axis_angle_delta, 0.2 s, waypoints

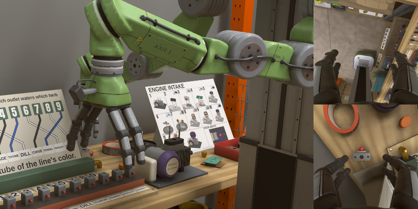R 81 -733 110, 0 1 -100, 42 91 1, 82, tips 18 -49 146, 18 49 147, -18 49 147, -18 -49 146. L 628 50 332, 0 0 -100, 14 -99 0, 126, tips 18 74 147, 18 -74 147, -18 -74 147, -18 74 147. Base. Camera 1233 800 635, -69 -70 -21, -72 69 5

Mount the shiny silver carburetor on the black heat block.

right position: -0.1 -1.6 -0.3; rotation: -0.47 0.16 0.87 0.4; gripper: 8.2; thumb: 0.0 -0.1 0.0; index: 0.0 0.0 0.0; middle: 0.0 0.0 0.0; ring: 0.0 0.0 0.0
left position: 0.0 0.0 0.0; rotation: -0.40 0.40 -0.83 0.8
base: 0.0 0.0 0.0
